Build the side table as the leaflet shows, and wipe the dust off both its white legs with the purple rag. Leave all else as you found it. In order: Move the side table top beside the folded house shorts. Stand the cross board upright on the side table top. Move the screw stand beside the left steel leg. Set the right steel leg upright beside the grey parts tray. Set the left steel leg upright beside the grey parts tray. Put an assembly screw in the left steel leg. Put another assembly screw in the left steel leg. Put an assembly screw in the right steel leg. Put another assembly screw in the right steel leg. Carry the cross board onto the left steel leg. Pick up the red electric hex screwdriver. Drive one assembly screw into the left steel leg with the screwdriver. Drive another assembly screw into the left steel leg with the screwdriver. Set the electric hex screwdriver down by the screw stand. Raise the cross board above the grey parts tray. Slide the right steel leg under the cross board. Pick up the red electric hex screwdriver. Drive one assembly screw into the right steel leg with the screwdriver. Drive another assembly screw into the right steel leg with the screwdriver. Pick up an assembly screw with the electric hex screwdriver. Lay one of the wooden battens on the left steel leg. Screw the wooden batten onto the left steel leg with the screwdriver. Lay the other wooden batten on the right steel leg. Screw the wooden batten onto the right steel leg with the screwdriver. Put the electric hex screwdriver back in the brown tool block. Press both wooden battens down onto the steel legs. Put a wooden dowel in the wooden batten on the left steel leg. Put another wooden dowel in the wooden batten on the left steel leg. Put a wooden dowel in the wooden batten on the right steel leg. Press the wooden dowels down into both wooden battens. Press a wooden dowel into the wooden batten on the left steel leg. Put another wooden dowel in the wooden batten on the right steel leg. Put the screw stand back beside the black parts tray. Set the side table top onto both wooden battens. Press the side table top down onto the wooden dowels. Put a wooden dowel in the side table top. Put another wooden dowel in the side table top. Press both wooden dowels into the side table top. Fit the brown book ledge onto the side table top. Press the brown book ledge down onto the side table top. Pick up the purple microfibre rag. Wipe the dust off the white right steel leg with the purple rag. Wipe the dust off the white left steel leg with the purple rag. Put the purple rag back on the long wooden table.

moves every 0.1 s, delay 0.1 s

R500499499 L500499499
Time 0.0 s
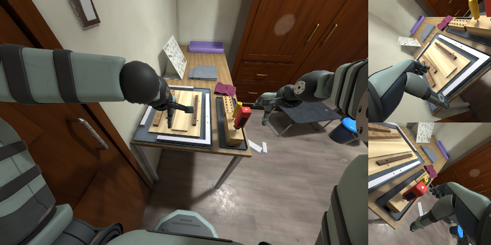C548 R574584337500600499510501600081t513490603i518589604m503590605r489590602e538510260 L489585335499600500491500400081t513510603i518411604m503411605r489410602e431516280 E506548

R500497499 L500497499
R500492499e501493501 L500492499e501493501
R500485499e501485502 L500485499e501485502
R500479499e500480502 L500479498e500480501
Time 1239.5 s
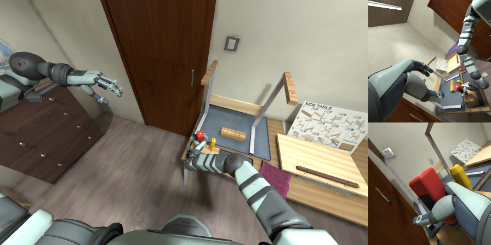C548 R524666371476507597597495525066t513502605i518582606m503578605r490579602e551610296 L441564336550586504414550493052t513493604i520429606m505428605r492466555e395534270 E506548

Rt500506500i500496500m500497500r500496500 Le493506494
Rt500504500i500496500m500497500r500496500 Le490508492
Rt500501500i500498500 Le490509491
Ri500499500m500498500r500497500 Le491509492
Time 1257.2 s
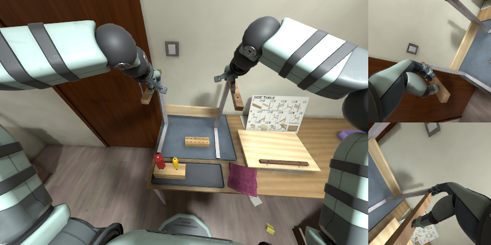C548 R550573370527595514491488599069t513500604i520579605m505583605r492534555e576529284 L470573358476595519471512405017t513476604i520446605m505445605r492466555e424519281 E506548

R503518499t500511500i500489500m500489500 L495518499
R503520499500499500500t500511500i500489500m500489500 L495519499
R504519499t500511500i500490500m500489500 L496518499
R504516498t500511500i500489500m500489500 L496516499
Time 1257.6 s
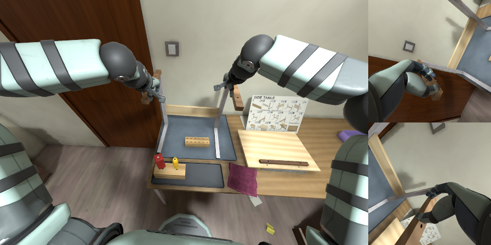C548 R552582370527595514490488599042t512513605i520565605m505569605r492534555e579532285 L468581358476595519471512405017t513476604i520446605m505445605r492466555e421522283 E506548

R503513498t500510500i500489500m500489500 L496513498
R503511498t500505500i500495500m500489500 L497511498
R502508498t500503500i500496500m500495500 L498508498
R501504498t500499500i500499500m500499500 L499504499
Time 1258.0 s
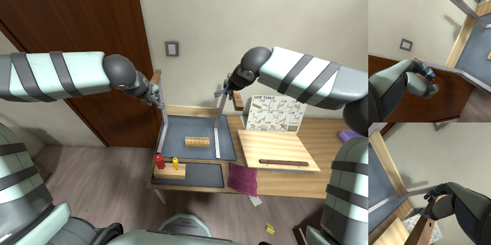C548 R553587370527595514490488599022t512521605i520556605m505557605r492534555e581534285 L466586358476595519471512405017t513476604i520446605m505445605r492466555e420524284 E506548

Rt501510497i499493498m500496498r500500499 L500501499
Rt500501500i500499500m500498500r500499500
Rt500504499i499498499m500498499r500499500
Rt501512496i499495498m500494498r500500498
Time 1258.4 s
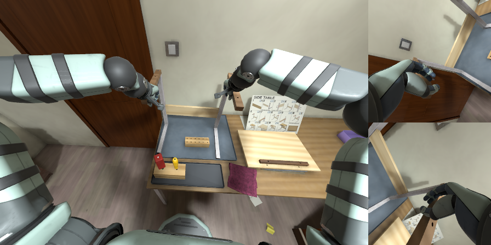C548 R553587370527595514490488599016t513525604i520553605m505555605r492533555e582534285 L466587358476595519471512405017t513476604i520446605m505445605r492466555e420524284 E506548

Rt500499500i500501500m500500501r500501500
Rt501505499i500498500m500497500r500501499
Rt499492503i501505502m500503502r500500502
Rr500500501
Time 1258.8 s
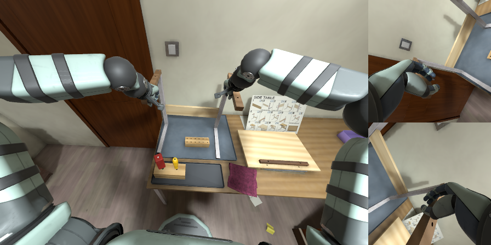C548 R553587370527595514490488599010t513530603i520551605m505552605r492534554e582534285 L466587358476595519471512405017t513476604i520446605m505445605r492466555e420524284 E506548

hold
Rm500501500
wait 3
L501499499
hold
hold
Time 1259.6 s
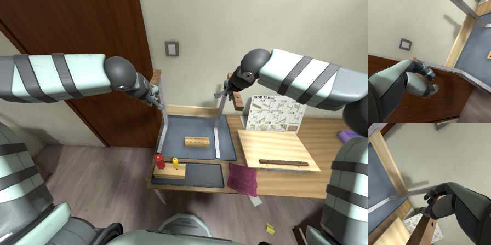C548 R553587370527595514490488599018t512524605i520555606m505555605r492534555e582534285 L466587358476595519471512405017t513476604i520446605m505445605r492466555e420524284 E506548

hold
R501499499
R502499499 L499500498
L498500499
R502500498 L497499499
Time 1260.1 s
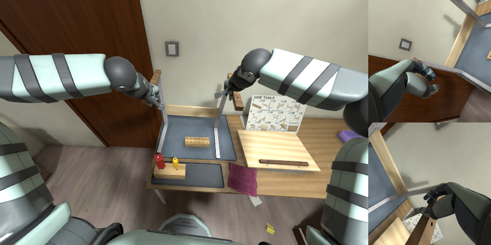C548 R553587370527595514490488599018t512524605i520555606m505555605r492534555e582534285 L466587358476595519471512405017t513476604i520446605m505445605r492466555e420524284 E506548

R502500498 L497499499
R502499498 L496499499
R502499498 L496499499
R502499498 L496499498
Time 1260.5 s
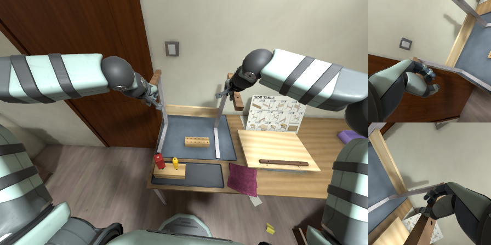C548 R554587370527595514490488599018t512524605i520555606m505555605r492534555e582534285 L464587358476595519471512405017t513476604i520446605m505445605r492466555e418524284 E506548

R502499498 L497500498
R502499498 L497500499
R502500499
R502500499 L499499499
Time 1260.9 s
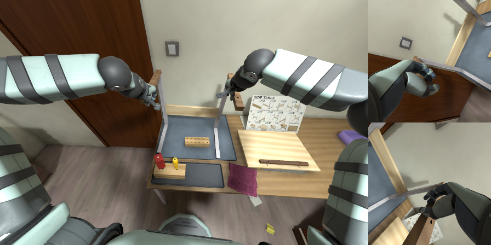C548 R555587370527595514490488599018t513524605i520555606m505555605r492534555e583534285 L463587358476595519471512405017t513476604i520446605m506445605r492466555e418525284 E506548

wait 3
Rt499500499
hold
Lm499500500
hold
hold
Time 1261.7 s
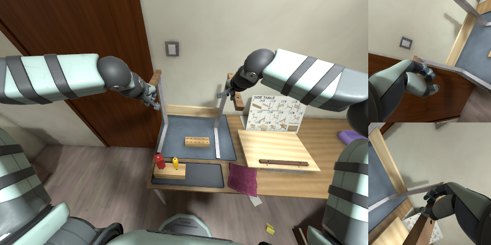C548 R555587370527595514490488599018t513524604i520555606m505555605r492534555e583534285 L463587358476595519471512405018t513476604i520446605m505445605r492466555e417525284 E506548

R502499498 L499499499
R503499498 L497499499
R504500498 L496499499
Rt499500501 L496500499
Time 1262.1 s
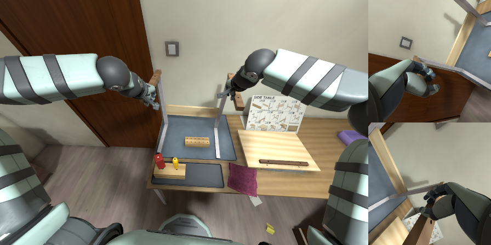C548 R555587370527595514490488599018t513524604i520555606m506555605r492534555e584534284 L462587358476595519471512405018t513476604i520446605m505445605r492466555e417525283 E506548

R504500498 L496500499500499500500m500501500
Rt498499501 L496499499
R504500499m500499499
hold
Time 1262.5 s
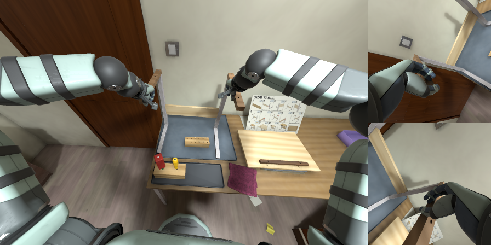C548 R556587370527595514490488599018t513525605i520555606m506555605r492534555e584534284 L461587358476595519472512405018t513476604i520446605m506445605r492466555e416525283 E506548

L499500499
Rm499499500
hold
hold
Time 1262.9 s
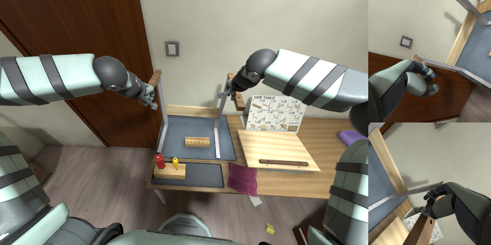C548 R556587370527595514490488599018t513524605i520555606m506555605r492534555e584534284 L461587359476595519472512405018t513476604i520446605m506445605r492466555e416525283 E506548

Rt497499499 L498499499
L496499499
hold
Rt498499500
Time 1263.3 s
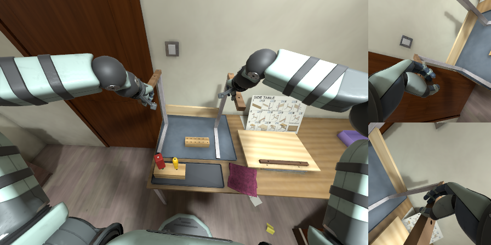C548 R556587370527595514490488599018t512524604i520555606m505554605r492534555e584534284 L460587359476595519472512405018t513476604i520446605m506445605r492466555e415525283 E506548

Lm499501500
hold
hold
R501499498 L502500499
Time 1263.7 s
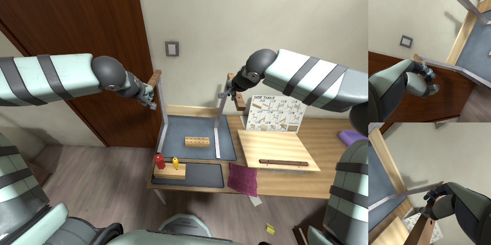C548 R556587370527595514490488599018t512524604i520555606m505554605r492534555e584534284 L460587358476595519472512405018t513476604i520446605m505445605r492466555e415525283 E506548

R500499498 L505500499
R499500499 L507499498
R497500499 L508499498
R497499498t499500500 L508499498m500499500
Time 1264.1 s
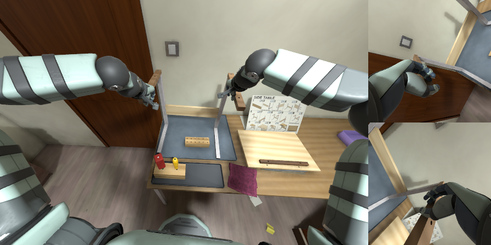C548 R555587370527595514490488599018t511523604i520555606m505554605r492534555e583534285 L463587358476595519472512405017t513476604i520446605m505446605r492466555e417524283 E506548

R497499499m500501500 L507499498m501499500
Rt501501500 L505499498
Rt502501500
hold
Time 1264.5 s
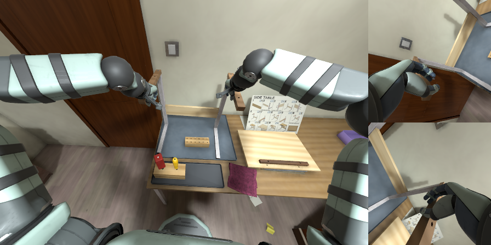C548 R554587370527595514490488599018t512524604i520555606m505555605r492534555e582534285 L464587358476595519472512405018t513476604i520446605m506445605r492466555e419524284 E506548

Rt501500500
R500499498
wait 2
R500497498 L500497498
R500493498 L500494498
R501486499 L499487499
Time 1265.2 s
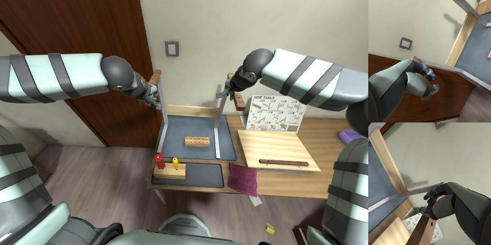C548 R554587370527595514490488599018t513524604i520555606m505555605r492534555e582534285 L464586358476595519472512405018t513476604i520446605m506445605r492466555e419524284 E506548

R502482499501501502500 L497481499500500498500e496500497
R508483500501502506500 L492482499500499494500
R514488501501503510500 L486487500500497490500
R519494503502504513500 L481493501499496487500
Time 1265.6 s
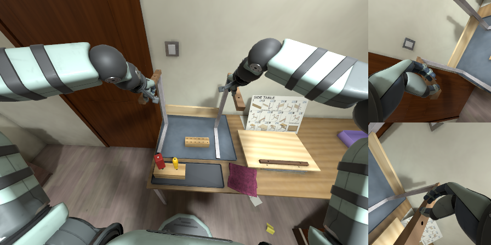C548 R557580371521597515493487599018t513524604i520555606m505555605r492534555e585532282 L462580358482597519474513404018t513476604i520446605m506445605r492466555e414525281 E506548

R522498504502505515500 L478497502499496484500
R523499504502505516500 L477499502499496483500
R523499504502505516500e523517495 L477499501498496484500
R522500503502505516500 L478499501498496484500
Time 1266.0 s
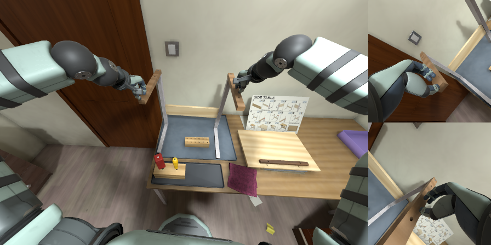C548 R565579373500599516504484599018t513524604i520555606m505555605r492534555e595538279 L453579360504599516484516403018t513476604i520446605m506445605r492466555e400533276 E506548

R520502503502504515500 L480501501499496486500
R514507501502503511500 L486507500500498490500
R508512500501502506500 L492513499500499494500
R503516500 L497516499500499497500
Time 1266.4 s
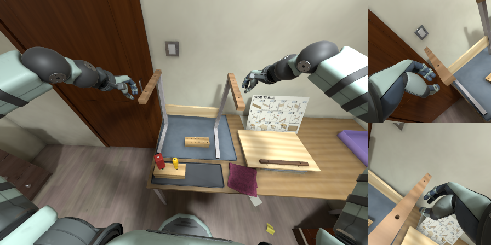C548 R571580374483597519512483598018t513524604i520555606m505555605r492534555e601542277 L447580360520597515491517402018t513476604i520446605m506445605r492466555e393539273 E506548

R501516500 L500516499
R499511499 L501511499
R500506498 L501505499
hold
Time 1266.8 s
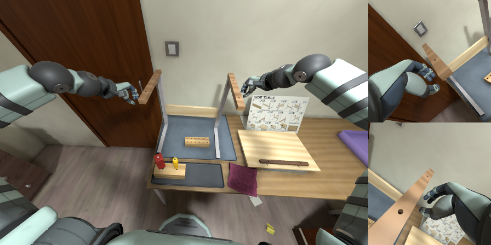C548 R572587375482596519513483598018t513524604i520555606m505555605r492534555e603546277 L446586360522596515492517402018t513476604i520446605m506445605r492466555e391543273 E506548

hold
hold
hold
hold
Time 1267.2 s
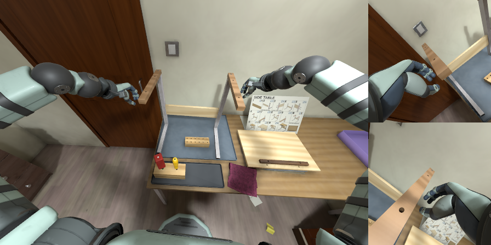C548 R572587375482596519513483598018t513524604i520555606m505555605r492534555e604546277 L446587361522596515492517402018t513476604i520446605m506445605r492466555e391543274 E506548

R499499499
R498499499 L501500498
R498499498 L503500498
R498499498 L504499498
R498499499 L504499498
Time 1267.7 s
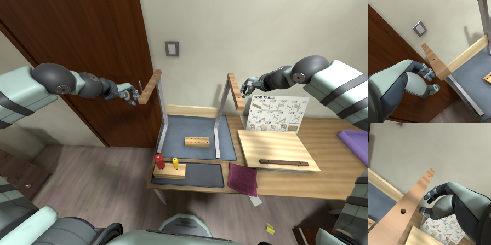C548 R571587375482596519513483598018t513524604i520555606m505555605r492534555e603546278 L447587360522596515492517402018t513476604i520446605m506445605r492466555e392543274 E506548

L504499498
R498500499 L504499498
L504499498
R498500498 L504499498
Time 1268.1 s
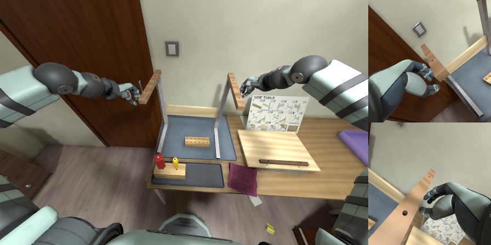C548 R570587375482596519513483598018t513524604i520555606m505555605r492534555e603545278 L448587360522596515492517402017t513476604i520446605m506445605r492466555e392542274 E506548

R499499498
Li500499501
hold
hold
hold
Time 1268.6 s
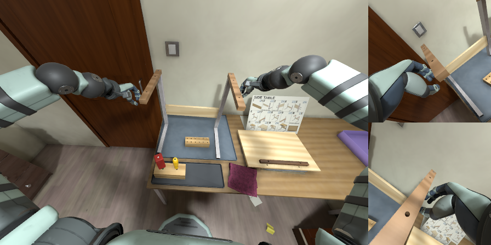C548 R570587375482596519513483598018t513524604i520555606m505555605r492534555e603545278 L449587360522596515492517402017t513476604i520446605m506445605r492466555e393542274 E506548

hold
hold
hold
hold
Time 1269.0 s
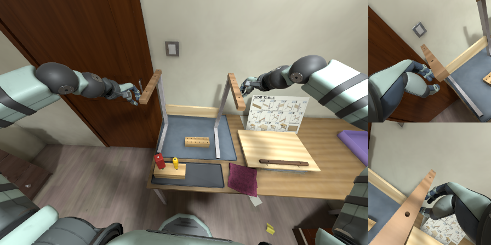C548 R570587375482596519513483598018t513524604i520555606m505555605r492534555e603545278 L449587360522596515492517402017t513476604i519446606m506445605r492466555e393542274 E506548

R502500499
L502500499i501498500
hold
R501500498
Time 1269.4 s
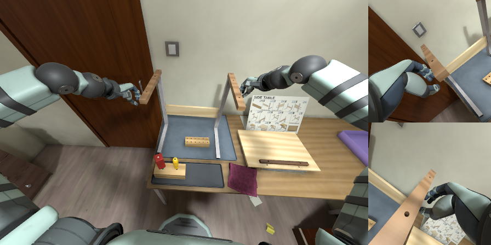C548 R570587375482596519513483598018t513524604i520555606m505555605r492534555e603545278 L449587360522596515492517402017t513476604i520446605m506445605r492466555e393542275 E506548

hold
R500499498 L503499498
R499499499 L504499498
L505499498
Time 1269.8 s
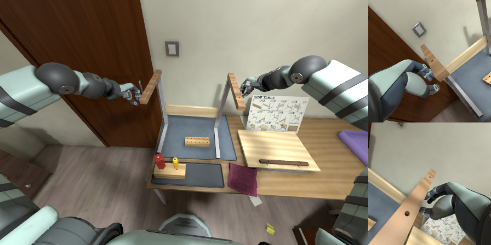C548 R570587375482596519513483598018t513524604i520555606m505555605r492534555e603545278 L449587360522596515492517402018t513476604i520446605m506445605r492466555e393542275 E506548

R500500499 L505499498
hold
hold
hold
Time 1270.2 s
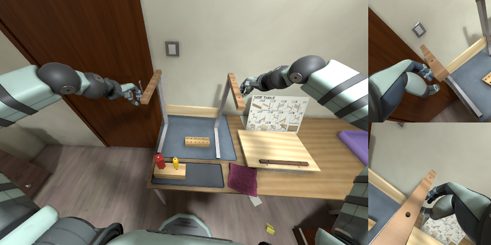C548 R570587375482596519513483598018t513524604i520554605m505555605r492534555e603545278 L450587360522596515492517402017t513476604i520446605m506445605r492466555e393541275 E506548

Li501498501
hold
hold
R503497498 L500499499i502497500
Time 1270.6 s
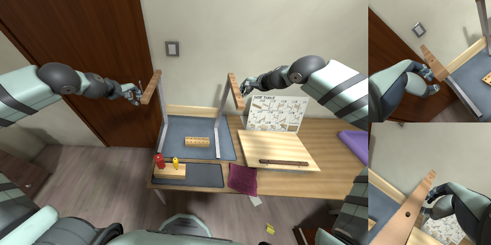C548 R570587375482596519513483598018t513524604i520554605m505555605r492534555e603545278 L450587360522596515492517402017t513476604i520446606m506445605r492466555e393541275 E506548

R505493498 L497498500
R508483498 L493493500
R507474497 L490487500
R498470492500498500500 L492482499i499500500
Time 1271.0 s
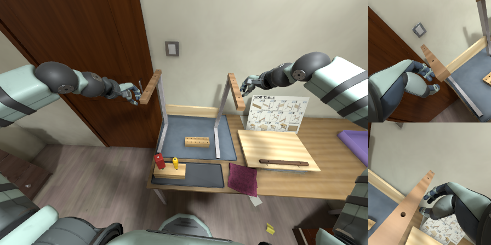C548 R572582375482596519513483598018t513524604i520555606m505555605r492534555e602542277 L448585360522596515492517402019t513476604i521443605m506445605r492466555e392542273 E506548

R487472486499496498500 L496477498i499502500
R476480479498494496500 L500476497499501501500i499502500
R468488474497492495500e493490499 L504477496499502502500
R465492471496491495500 L511482493498504504500e511489505
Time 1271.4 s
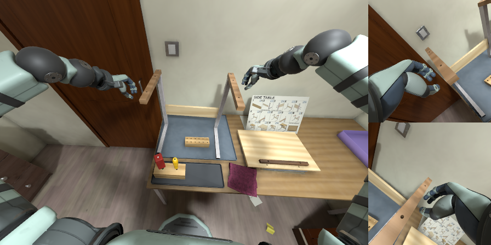C548 R566573370483597517507484598018t513524604i520555606m505555605r492534555e600537275 L446577360522596515491517402018t513476604i521445605m506445605r492466555e394538273 E506548

R464493470496490495500 L518487489498507506500
R464493470496490495500 L523491487497509507500
R464493470496490495500 L524490485497510508500
R463492469496490494500 L524491485496510508500
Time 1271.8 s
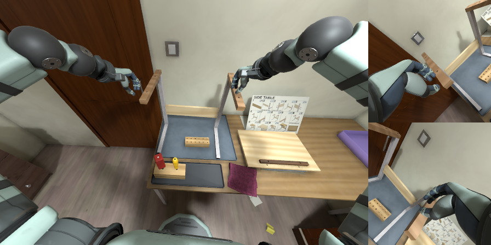C548 R551570357489599510492490599018t513524604i520555606m505555605r492534555e597533274 L453571356516598509481512403018t513476604i520445605m506445605r492466555e399533274 E506548

R463493469496491494500 L524492485496510508500
R465493472496491495500e481482496 L523492486497509507500
R469494475496492496500 L521493488497508507500
R479496482498495497500 L514495491498506505500
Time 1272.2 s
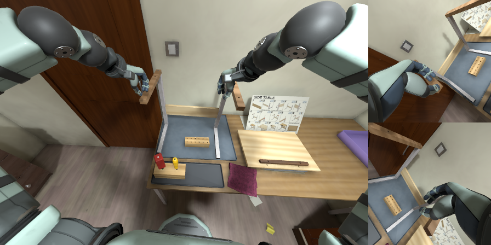C548 R535567344497600503477497597018t513524604i520555606m505555605r492534555e589525272 L463567350505600502466504406018t513476604i520445605m506445605r492466555e407526275 E506548

R489498490499497499500 L508497495499503502500
R496499495
L501499499
hold
